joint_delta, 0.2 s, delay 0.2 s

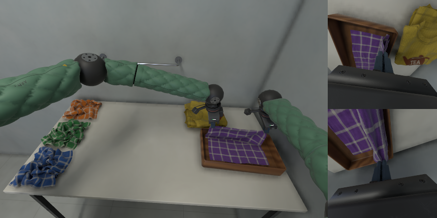R joints 85 43 -96 63 -110 75 -86, 1022 -508 140, 21 -28 -94, 93 37 9, 2. L joints 91 -3 -108 60 95 -62 -6, 923 -261 140, 17 -16 -97, 92 37 10, 3. Torso joints 707. Base. Camera 264 -315 745, 68 36 -64, 48 -88 2

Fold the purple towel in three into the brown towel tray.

R479545499565478461539498 L495498477547450525566503 B500500500
